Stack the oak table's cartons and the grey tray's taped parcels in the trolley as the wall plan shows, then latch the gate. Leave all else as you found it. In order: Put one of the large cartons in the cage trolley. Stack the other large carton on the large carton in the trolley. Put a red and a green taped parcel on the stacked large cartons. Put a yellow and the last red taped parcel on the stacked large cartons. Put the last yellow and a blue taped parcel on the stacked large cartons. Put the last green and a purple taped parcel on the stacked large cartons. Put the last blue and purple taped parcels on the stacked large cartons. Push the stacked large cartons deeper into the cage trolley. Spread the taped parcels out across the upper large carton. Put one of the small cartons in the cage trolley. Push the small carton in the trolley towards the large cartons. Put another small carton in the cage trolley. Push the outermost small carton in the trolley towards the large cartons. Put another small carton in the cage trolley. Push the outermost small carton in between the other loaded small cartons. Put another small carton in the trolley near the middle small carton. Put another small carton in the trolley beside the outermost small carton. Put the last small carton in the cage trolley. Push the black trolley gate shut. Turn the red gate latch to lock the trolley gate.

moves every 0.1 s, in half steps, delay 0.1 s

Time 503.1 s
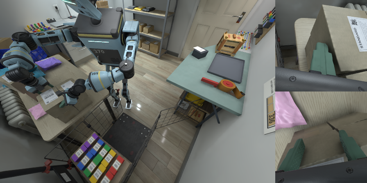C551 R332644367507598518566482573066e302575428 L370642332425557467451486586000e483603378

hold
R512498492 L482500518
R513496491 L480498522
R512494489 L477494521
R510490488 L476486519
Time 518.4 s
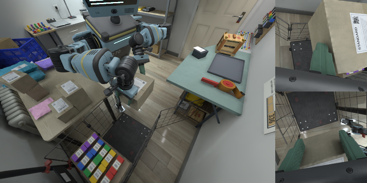C551 R481608322482598505420482557066e419561345 L511605363521574436420475445000e553572453

B500501509
hold
hold
hold
hold
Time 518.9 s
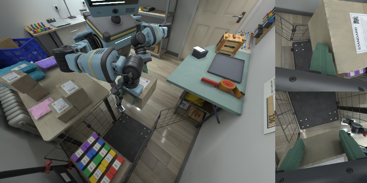C551 R486608323481598505418482554066e423561345 L515605365522574437422475443000e554572456

hold
hold
hold
R507508510 L486506494
R508524512 L486524494
R508548512 L485546492
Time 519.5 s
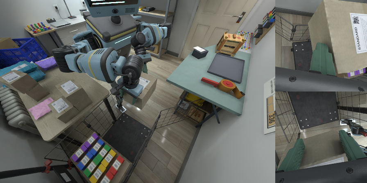C551 R486609323481598505418482554066e423562345 L515606365523574437422475443000e554572456

R508568512 L486564491
R508582512 L486578491
R508588512e504534494 L485582492
R508590512e504534495 L485584492
R507592514e509536495 L485586492
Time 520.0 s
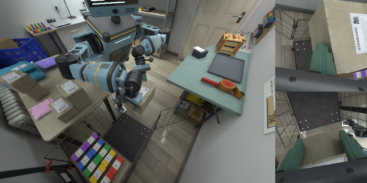C551 R486628323481598505418482555066e422570343 L515626365523574437422475442000e554583455

R509592513e514534497 L485586492
R507594514 L484586490
R509584513 L484578490
R510578515 L484570490495508503500
R510558515 L484550490
